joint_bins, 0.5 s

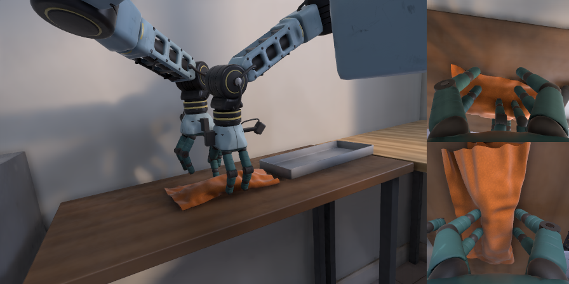R joints 96 2 -119 90 -91 62 97, 428 39 26, 12 -2 -99, -98 16 -12, 52, tips 19 -34 131, 19 34 131, -19 34 131, -19 -34 131. L joints 91 16 -110 75 -87 69 -32, 533 55 50, 6 -1 -100, -1 -100 1, 58, tips 19 38 131, 19 -37 131, -19 -38 131, -19 38 131. Torso joints 644. Base. Camera -17 326 216, 85 -49 -18, -51 -85 -11

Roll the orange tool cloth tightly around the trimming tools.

123 128 130 119 136 130 116 127 128 127 128 128 130 128 128 130 128 128 126 128 142 185 123 173 128 133 240 135 128 128 128 128 128 128 128 128 128 128 128 128 128 128 128 128
